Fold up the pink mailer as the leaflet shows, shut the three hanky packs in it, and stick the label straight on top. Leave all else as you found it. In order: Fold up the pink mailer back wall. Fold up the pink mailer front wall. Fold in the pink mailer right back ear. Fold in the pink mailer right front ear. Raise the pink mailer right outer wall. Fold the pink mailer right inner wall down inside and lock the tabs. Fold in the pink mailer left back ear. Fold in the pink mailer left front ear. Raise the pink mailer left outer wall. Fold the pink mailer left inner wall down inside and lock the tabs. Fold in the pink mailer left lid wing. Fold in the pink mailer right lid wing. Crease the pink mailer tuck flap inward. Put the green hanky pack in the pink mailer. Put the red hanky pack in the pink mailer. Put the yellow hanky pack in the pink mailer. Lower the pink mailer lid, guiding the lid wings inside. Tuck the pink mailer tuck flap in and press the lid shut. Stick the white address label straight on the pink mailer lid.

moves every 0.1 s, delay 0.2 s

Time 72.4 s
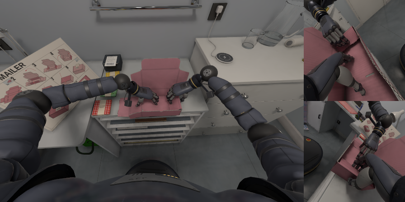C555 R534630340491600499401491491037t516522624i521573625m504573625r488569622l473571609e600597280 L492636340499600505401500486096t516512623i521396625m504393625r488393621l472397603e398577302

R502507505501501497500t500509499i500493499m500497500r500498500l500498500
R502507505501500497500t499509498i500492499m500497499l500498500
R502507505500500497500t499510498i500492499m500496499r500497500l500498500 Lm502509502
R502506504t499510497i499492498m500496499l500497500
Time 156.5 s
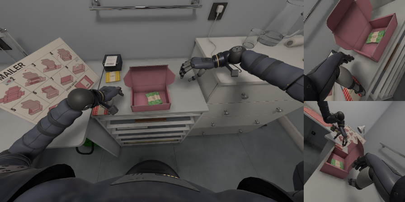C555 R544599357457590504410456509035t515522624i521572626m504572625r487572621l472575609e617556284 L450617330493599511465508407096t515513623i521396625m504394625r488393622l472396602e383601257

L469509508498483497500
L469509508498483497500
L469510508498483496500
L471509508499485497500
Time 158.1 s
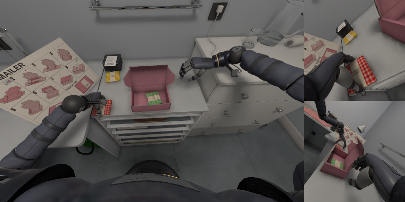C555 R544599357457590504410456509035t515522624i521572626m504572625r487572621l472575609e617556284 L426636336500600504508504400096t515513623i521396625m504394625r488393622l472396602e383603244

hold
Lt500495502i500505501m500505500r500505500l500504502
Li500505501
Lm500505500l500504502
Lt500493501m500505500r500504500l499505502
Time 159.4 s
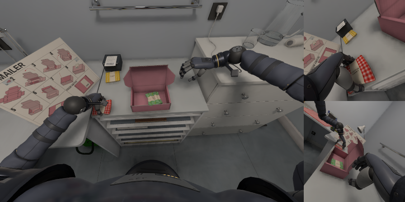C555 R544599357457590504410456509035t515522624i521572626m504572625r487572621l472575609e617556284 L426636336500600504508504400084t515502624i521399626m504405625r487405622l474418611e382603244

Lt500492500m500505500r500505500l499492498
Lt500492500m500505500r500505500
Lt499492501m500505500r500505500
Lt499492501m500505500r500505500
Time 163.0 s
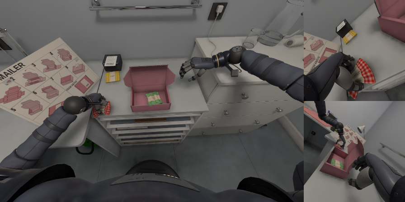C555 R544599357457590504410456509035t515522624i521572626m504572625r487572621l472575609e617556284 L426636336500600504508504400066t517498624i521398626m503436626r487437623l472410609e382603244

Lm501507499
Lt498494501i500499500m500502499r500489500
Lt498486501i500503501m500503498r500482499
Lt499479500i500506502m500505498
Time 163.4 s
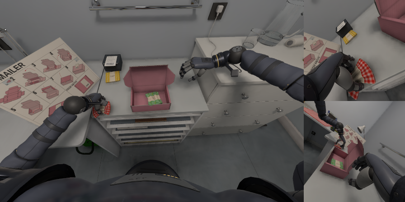C555 R544599357457590504410456509035t515522624i521572626m504572625r487572621l472575609e617556284 L426636336500600504507504400064t517498624i521398626m504440626r487441623l472410609e382603244

Lt499478499i500508502m500507497
hold
Lt499483498i500506500m501511497r501503499
Lt500487498i500506500m501511497r501503499
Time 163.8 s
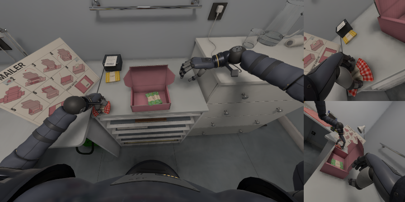C555 R544599357457590504410456509035t515522624i521572626m504572625r487572621l472575609e617556285 L426636336500600504508504400050t517486625i521405627m503438626r487424622l472410609e382603244

Lt500489498i500505499m501510498
Lt500491498i500505499m500508498r500501500
Li500504499m500507499
Lt500493499i500504499m500507499
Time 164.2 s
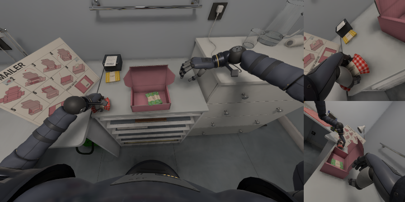C555 R544599357457590504410456509035t515522624i521572626m504572625r487572621l472575609e617556284 L426637336500600504508504400028t517474623i520412627m504448624r488426621l472410609e382603244

Lt500493499i500504499m500507499r500501500
Lt500492498i500504499
Lt500491498i500505499
Li500505499r500501500
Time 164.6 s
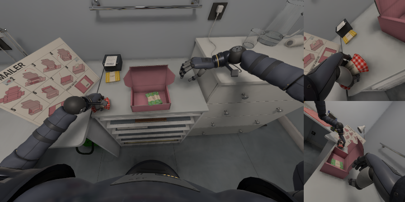C555 R544599357457590504410456509035t515522624i521572626m504572625r487572621l472575609e617556284 L426637336500600504508504400017t517468622i520418626m504454624r488427621l472410609e382603244

L500495500t499493499i500505500m501503499
L500485500t499494499
L500474500i500503500r500501500
L500466500t500494498
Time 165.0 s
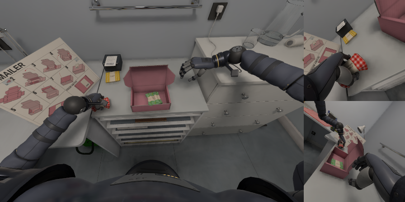C555 R544599357457590504410456509035t515522624i521572626m504572625r487572621l472575609e617556284 L426635336500600504508504400008t517462621i520423625m504456624r488428621l472410609e382602245

L500471500i500502500
L500486500t500495499r500501500
L500497500
Li500502500
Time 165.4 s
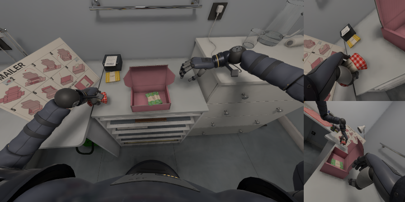C555 R544599357457590504410456509035t515522624i521572626m504572625r487572621l472575609e617556284 L426623336500600505508505400004t517460621i520425625m505456624r488429621l472410609e380599249

Lt499495499
L505498500501505501500r500501500
L513495499502512503500i500502499
L518493499502517504500t500495498
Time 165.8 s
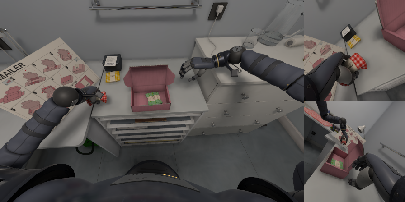C555 R544599357457590504410456509035t515522624i521572626m504572625r487572621l472575609e617556284 L426623336500600504507505400003t517459621i520427625m504456624r488430621l472410609e380599249

L520492499502518504500
L520492499502518504500r500501500
L521493499502518504500
L521493499502518504500
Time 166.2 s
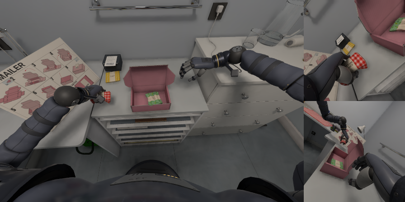C555 R544599357457590504410456509035t515522624i521572626m504572625r487572621l472575609e617556284 L434620336495600508482507402001t517458621i520429624m504456624r488431621l472410609e378597252

L521492498502518504500
L521492498502518504500
L522493498502518504500
L523493498502518504500
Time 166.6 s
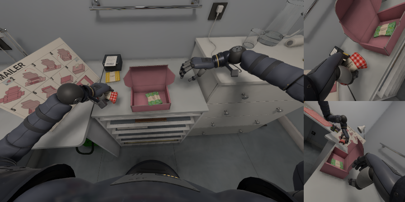C555 R544599357457590504410456509035t515522624i521572626m504572625r487572621l472575609e617556284 L443616335491599513455508411000t517457621i520429624m504456624r488431621l472410609e379595258

L523492498502518504500
L523492498501518504500
L524492497501518504500
L526493498502518504500
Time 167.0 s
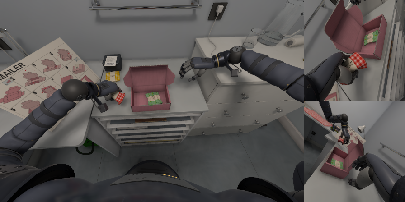C555 R544599357457590504410456509035t515522624i521572626m504572625r487572621l472575609e617556284 L454613334489598519429506430000t517457621i520429624m504456624r488431621l472410609e381595266

L527493499502518503500
L527494502502518503500
L527495507502518504500
L527498512502518504500
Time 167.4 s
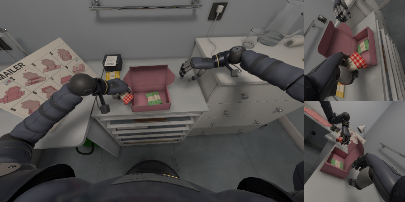C555 R544599357457590504410456509035t515522624i521572626m504572625r487572621l472575609e617556284 L465610334489596524414504449000t517457621i520429624m504456624r488431621l472410609e387595275

L526501517502518504500
L526511520501514503500
L527525522501507501500
L528536520501502500500
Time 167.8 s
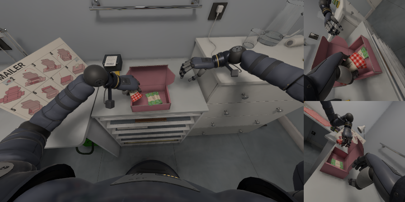C555 R544599357457590504410456509035t515522624i521572626m504572625r487572621l472575609e617556284 L476610340490595530404499474000t517457621i520429624m504456624r488431621l472410609e397596286

L528540514
L521537509
L509530507
L500519505
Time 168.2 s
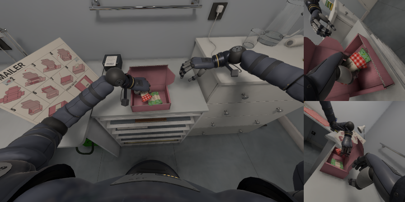C555 R544599357457590504410456509035t515522624i521572626m504572625r487572621l472575609e617556284 L489625348491595531403498478000t517457621i520429624m504456624r488431621l472410609e407602288

hold
L499501500
hold
hold
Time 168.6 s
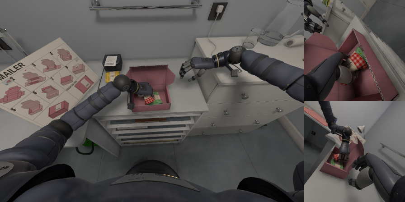C555 R544599357457590504410456509035t515522624i521572626m504572625r487572621l472575609e617556284 L490632350491595531403498477000t517457621i520429624m504456624r488431621l472410609e408604287

Lt499502501i501497501m500497501r500497501l500499500
Lt498522506i501488503m498473506r499485502l500493497
Lt498544505i501471502m499451505r500474503l500489495
Lt499547501i500471499m500451501r500469500
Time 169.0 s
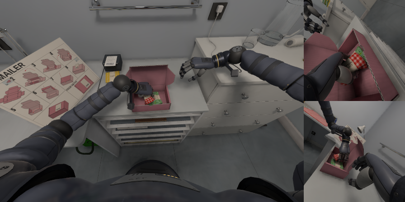C555 R544599357457590504410456509035t515522624i521572626m504572625r487572621l472575609e617556284 L490632350491595531403498477004t517459621i521427625m504454625r488430621l472410609e408604287

Lt499540494i500477496m501460495r500480499l500491496
Lt500527492i500487495m501480495r500486498l499492495
Lt500508497i500496498m500492497l499495497
Lt500498501i500499500r500496499
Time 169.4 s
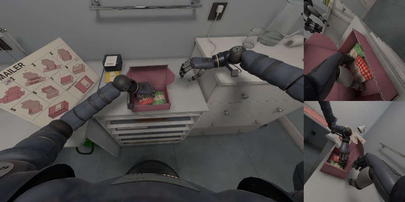C555 R544599357457590504410456509035t515522624i521572626m504572625r487572621l472575609e617556284 L489632350491595531403498477096t515512623i521395625m504397627r488398623l473399604e408604287

L500496499t500494502
L500489497i500499500
L499480493t500498501
L498472490
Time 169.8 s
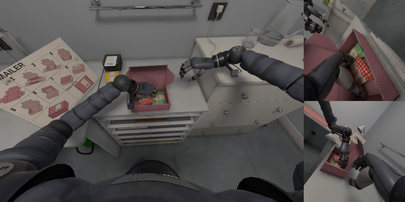C555 R544599357457590504410456509035t515522624i521572626m504572625r487572621l472575609e617556284 L489630349491595531403498477096t515513623i521394624m504394625r488393622l472395602e408603287

L497466486
L496462483
L485470482
L467487483500500500500
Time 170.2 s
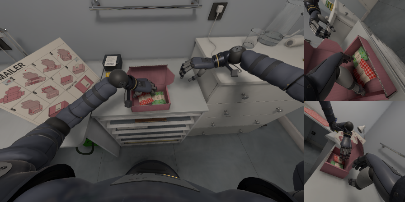C555 R544599357457590504410456509035t515522624i521572626m504572625r487572621l472575609e617556284 L488618344491595531403498477096t515512623i521396625m504394625r488393622l472395602e405599290

L454499484501499499500
L450501484
L451502484501499500500e458484460
L453503485501499500500
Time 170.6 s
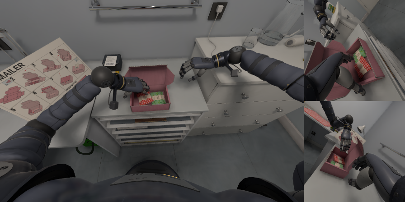C555 R544599357457590504410456509035t515522624i521572626m504572625r487572621l472575609e617556284 L473612337492594532403500476096t515512623i521396625m504394625r488393622l472395602e388594278

R501500500 L454505493501500500500
L454507506501500500500
L462509522501499500500
L474508537501499500500
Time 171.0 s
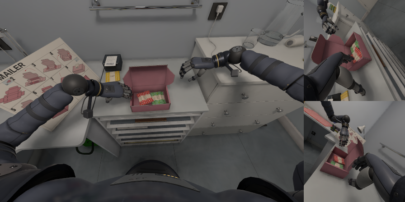C555 R544599357456590504410456509035t515522624i521572626m504572625r487572621l472575609e617556285 L452614333492594534403500476096t515512623i521396625m504394625r488393622l472395602e373583262

L483506547501499499500
L487506549502499499500
L487507548502499500500
L487506547
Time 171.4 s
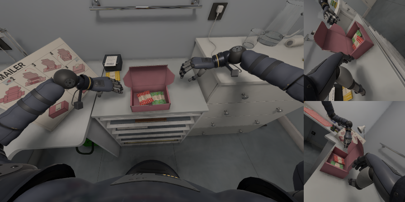C555 R544599357457590504410456509035t515522624i521572626m504572625r487572621l472575609e617556284 L441617350493593536403502475096t515512623i521396625m504394625r488393622l472395602e376586268

L487506548502499500500
L487507548
L487507548502499500500
L488506548502499500500
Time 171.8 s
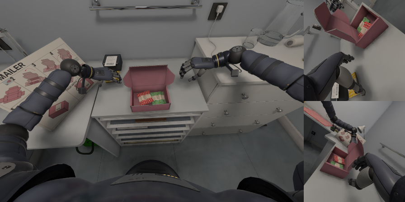C555 R544599357457590504410456509035t515522624i521572626m504572625r487572621l472575609e617556284 L436620371493592537404503474096t515512623i521396625m504394625r488393622l472395602e386589281

L487506548502499500500
L487506549502499500500
L490505537502499500500
L496502517
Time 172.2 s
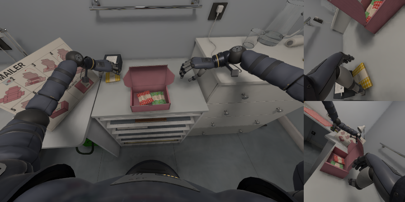C555 R544599357457590504410456509035t515522624i521572626m504572625r487572621l472575609e617556284 L430623393493592539404504473096t515512623i521396625m504394625r488393622l472395602e399587296

hold
hold
hold
hold
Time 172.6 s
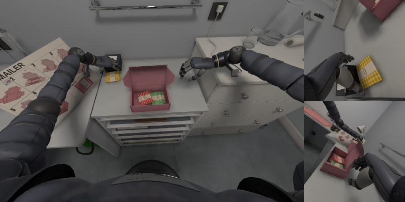C555 R544599357457590504410456509035t515522624i521572626m504572625r487572621l472575609e617556284 L429624400493591540404505472096t515512623i521396625m504394625r488393622l472395602e402585299

hold
L500501500
hold
hold
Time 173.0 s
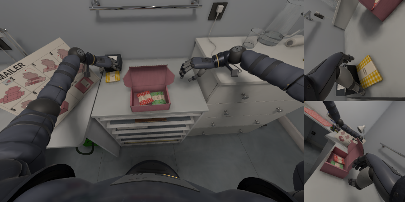C555 R544599357457590504410456509035t515522624i521572626m504572625r487572621l472575609e617556284 L429624400493591540404505472096t515512623i521396625m504394625r488393622l472395602e402585299

hold
L502508493500506500500
L504517487499511500500
L502520490499508500500
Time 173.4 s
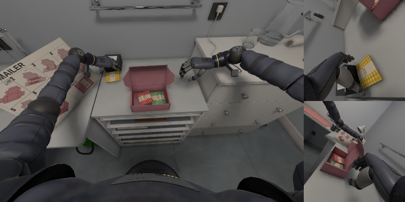C555 R544599357457590504410456509035t515522624i521572626m504572625r487572621l472575609e617556284 L429627398495591540403504478096t515512623i521396625m504394625r488393622l472395602e402586298

L501518497
L500518500
L500516500
L500509500
